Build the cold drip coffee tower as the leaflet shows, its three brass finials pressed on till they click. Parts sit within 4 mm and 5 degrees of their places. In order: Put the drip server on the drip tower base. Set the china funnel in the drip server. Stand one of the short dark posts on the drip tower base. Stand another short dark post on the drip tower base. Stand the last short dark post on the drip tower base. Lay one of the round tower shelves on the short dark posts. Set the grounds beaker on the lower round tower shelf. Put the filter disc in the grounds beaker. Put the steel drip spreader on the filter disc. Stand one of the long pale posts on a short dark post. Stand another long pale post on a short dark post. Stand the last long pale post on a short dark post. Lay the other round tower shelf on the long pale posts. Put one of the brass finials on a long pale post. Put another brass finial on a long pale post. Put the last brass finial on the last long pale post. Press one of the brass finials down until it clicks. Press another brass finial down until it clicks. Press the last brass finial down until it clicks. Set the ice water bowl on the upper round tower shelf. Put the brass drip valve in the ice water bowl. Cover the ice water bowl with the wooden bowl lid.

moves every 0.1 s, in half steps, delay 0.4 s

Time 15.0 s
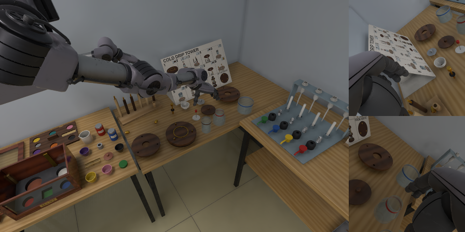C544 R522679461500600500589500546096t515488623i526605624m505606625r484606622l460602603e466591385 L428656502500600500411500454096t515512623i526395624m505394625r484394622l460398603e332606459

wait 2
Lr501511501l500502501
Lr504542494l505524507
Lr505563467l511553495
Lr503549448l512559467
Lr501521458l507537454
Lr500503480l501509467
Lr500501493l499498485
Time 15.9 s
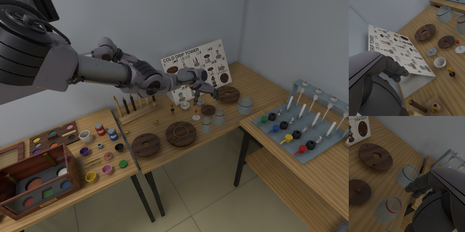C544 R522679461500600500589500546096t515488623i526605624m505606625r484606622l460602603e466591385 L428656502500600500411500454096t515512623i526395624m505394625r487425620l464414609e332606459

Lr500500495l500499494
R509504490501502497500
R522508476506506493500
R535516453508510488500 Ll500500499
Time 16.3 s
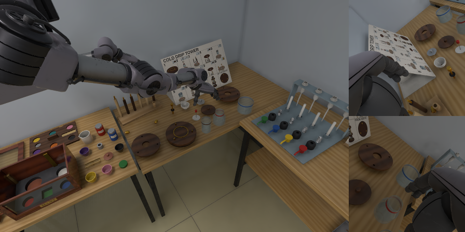C544 R522679461500600500589500546096t515488623i526605624m505606625r484606622l460602603e466591385 L428656502500600500411500454096t515512623i526395624m505394625r489460570l473463564e332606459

R544520432510512483500
R544516419511514480500
R541510412509512479500
R534504408508510477500
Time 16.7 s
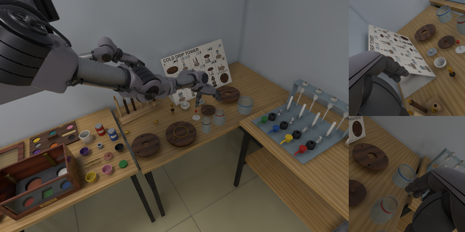C544 R526680458503600503590496544096t515488623i526605624m505606625r484606622l460602603e465594383 L428656503500600500411500454096t515512623i526395624m505394625r489460566l473462560e332606459

R528498404507510475500
R518490402505508474500
R510480403503506475500
R502472406502504473500
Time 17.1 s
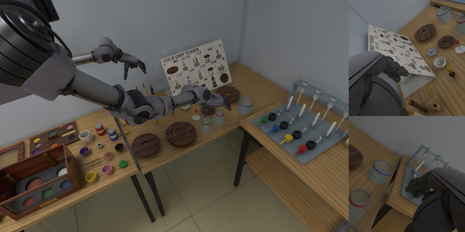C544 R536683441518598509592480535096t515488623i526605624m505606625r484606622l460602603e457607370 L428656502500600500411500454096t515512623i526395624m505394625r489460566l473462559e332606459

R495464409502502473500
R488456414500502474500
R481448417500500474500
R473442425500496474500
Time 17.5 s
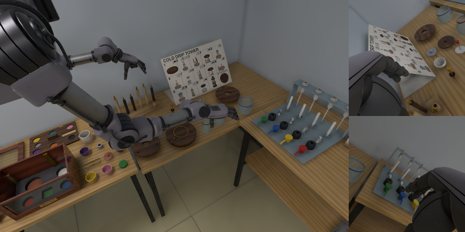C544 R540679420536593511588462529096t515488623i526605624m505606625r484606622l460602603e446617355 L428656502500600500411500454096t515512623i526395624m505394625r489460566l473462559e332606459

R466438432500494474500
R461434442501494476500
R458428450501492476500
R455426458499492477500
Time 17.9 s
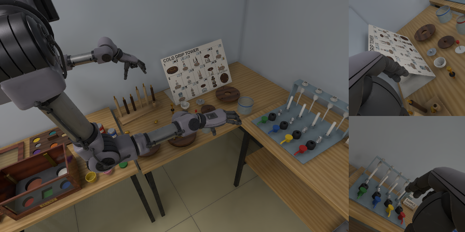C544 R537669402553584512579446528096t515488623i526605624m505606625r484606622l460602603e432622340 L428656503500600500411500454096t515512623i526395624m505394625r489460566l473462559e332606459

R451426464500490478500
R447424472501488480500
R447424476501488480500
R445422482501488480500
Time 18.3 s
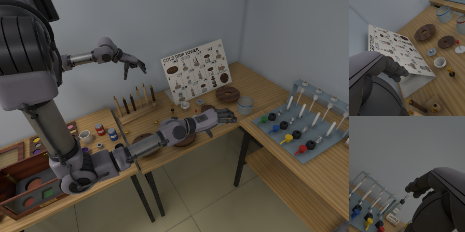C544 R529653390567573515566433532096t515488623i526605624m505606625r484606622l460602603e419622324 L428656502500600500411500454096t515512623i526395624m505394625r489460566l473462559e332606459

R443424487501488482500
R442422489502488484500
R440422492504486483500
R448434495503488486500
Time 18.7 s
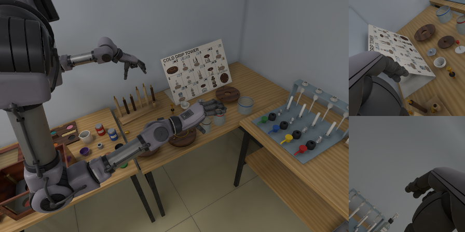C544 R518636384575562522553424537096t515488623i526605624m505606625r484606622l460602603e409618311 L428656502500600500411500454096t515512623i526395624m505394625r489460566l473462559e332606459

R458448498503490490500
R475468502502494495500
hold
hold
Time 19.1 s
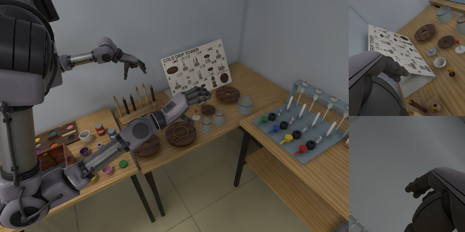C544 R506620382580553530539417540096t515488623i526605624m505606625r484606622l460602603e400612301 L428656502500600500411500454096t515512623i526395624m505394625r489460566l473462559e332606459

hold
hold
B501497500
B504490500
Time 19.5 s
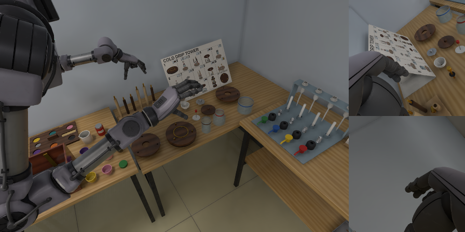C544 R501614382580550533535416541096t515488623i526605624m505606625r484606622l460602603e397609297 L428656503500600500411500454096t515512623i526395624m505394625r489460566l473462559e332606459

R501500497 B508479500
B512469500
B515459500
B518451500
B521445500
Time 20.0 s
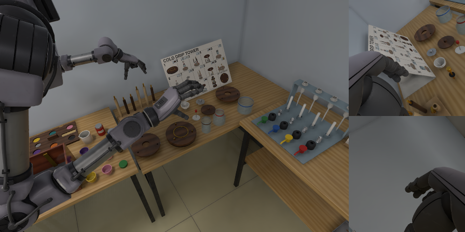C544 R502614381580550533535416541096t515488623i526605624m505606625r484606622l460602603e398609296 L429656502500600500411500454096t515512623i526395624m505394625r489460566l473462559e333606458

B522441500
B524437500
B524438500
B523438500
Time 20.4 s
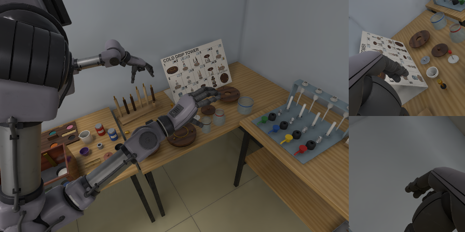C544 R515614369580550533535416541096t515488623i526605624m505606625r484606622l460602603e411609284 L442656490500600500411500454096t515512623i526395624m505394625r489460566l473462559e346606446

B522441500
B521445501
B519450501
B516457500
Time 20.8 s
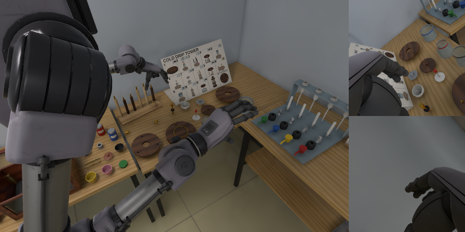C544 R537614350580549533535416541096t515488623i526605624m505606625r484606622l460602603e432609265 L464656471500600500411500454096t515512623i526395624m505394625r489460566l473462559e367606427

B512467500
B509476500
B505487500
hold
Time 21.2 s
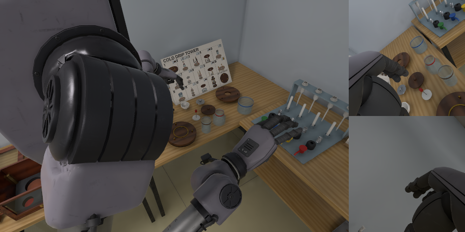C544 R556614333580549533535416541096t515488623i526605624m505606625r484606622l460602603e452609248 L483656454500600500411500454096t515512623i526395624m505394625r489460566l473462559e386606410

R497500503500500500500
hold
hold
hold
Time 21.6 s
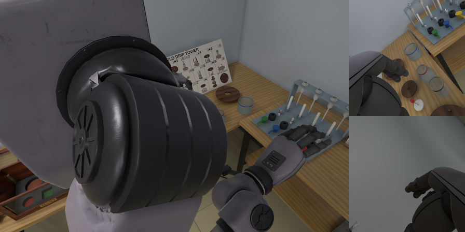C544 R565614325580549533535416541096t515488623i526605624m505606625r484606622l460602603e461609240 L492656445500600500411500454096t515512623i526395624m505394625r489460566l473462559e395606402

hold
R500502500 L500502500
R500512500e500512500 L500512500e500512500
R500526500e500526500 L500524500e500526500
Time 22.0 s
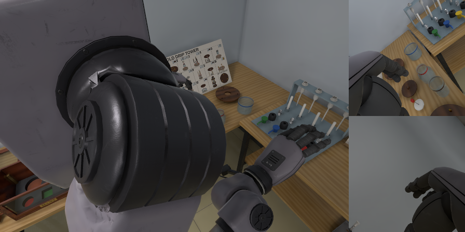C544 R565614326580549533535416541096t515488623i526605624m505606625r484606622l460602603e460609240 L491656446500600500411500454096t515512623i526395624m505394625r489460566l473462559e395606402

R500538500e500538500 L500538500e500538500
R500546500e497542503 L500548500e503544497
R500550500e495542504 L500550500e504546494
R500546500e498542501 L500546500e501544497
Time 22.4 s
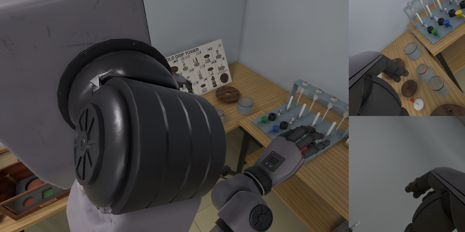C544 R565616326580549533535416541096t515488623i526605624m505606625r484606622l460602603e460610240 L491658446500600500411500454096t515512623i526395624m505394625r489460566l473462559e395607402

R500544500e500542500 L500544500e501544497
R500542500e500542500 L500542500e500542500
R500542500e500540500 L500540500e500542500
R500540500e499540498 L500540500e500540500
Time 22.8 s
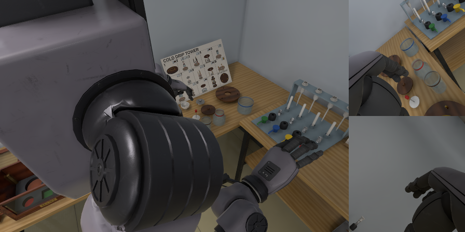C544 R565626326580549533535416541096t515488623i526605624m505606625r484606622l460602603e460619241 L491668446500600500411500454096t515512623i526395624m505394625r489460566l473462559e396616401

R500540500e501540497 L500540500e500540500
R500538500e499540498 L500540500e500540500
R500540500e501542497 L500540500e498540501
R500540500e501542497 L500540500e498542501
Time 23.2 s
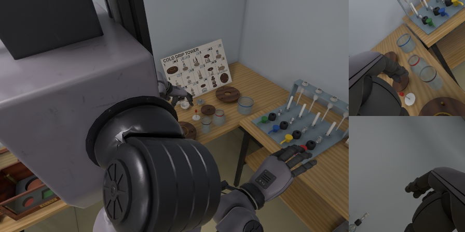C544 R565635326580549533535416541096t515488623i526605624m505606625r484606622l460602603e460628241 L491677446500600500411500454096t515512623i526395624m505394625r489460566l473462559e396625401

R500536500e503540497 L500536500e497540503
R500530500e506542493 L500530500e497536508
R500518500e506528493 L500516500e497522508
R500506500
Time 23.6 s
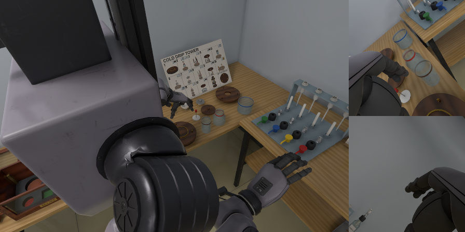C544 R565644326580549533535416541096t515488623i526605624m505606625r484606622l460602603e460636241 L491686446500600500411500454096t515512623i526395624m505394625r489460566l473462559e396634401

hold
L500502500
hold
hold
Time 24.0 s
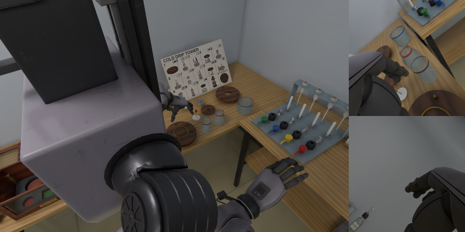C544 R565649326580549533535416541096t515488623i526605624m505606625r484606622l460602603e461644240 L491691446500600500411500454096t515512623i526395624m505394625r489460566l473462559e395641402

L529504514500498500500t500497501i500503501m500503500
L563510528500494500500t500493501i499507501m500507500
L589512537500492500500t500491501i499509501m500510500
L596512538500492500500t500490500i499510500m500511500
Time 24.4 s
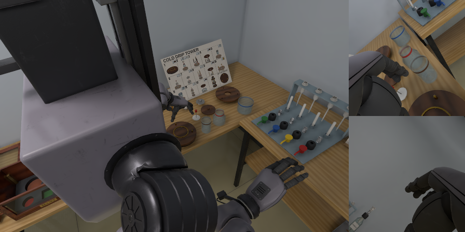C544 R565649326580549533535416541096t515488623i526605624m505606625r484606622l460602603e461644240 L491691446500600500411500454096t515512623i526395624m505394625r489460566l473462559e395641402

L594512539500492500500t500495500i500504500m500505500
L597512540502490499500t500495500i500503500m500505500
L598512539502490499500t500495501m500502500
L597512540502492499500t500485501i500506501m500507500r500499498l500500498
